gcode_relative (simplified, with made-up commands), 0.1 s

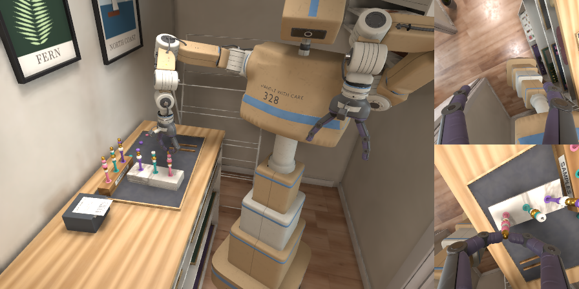R 384 -359 172, 0 0 -100, -5 -100 0, 7, tips 0 -14 130, 0 10 131. L 334 237 418, 0 0 -100, 0 -100 0, 126, tips 0 75 146, 0 -74 147. Base. Camera 1030 307 806, -70 -46 -54, -57 82 4

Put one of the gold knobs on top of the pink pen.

T1 G91 G1 X-0.3 Y0.4 Z-1.1 A0.0 B0.0 C0.0 S0.0
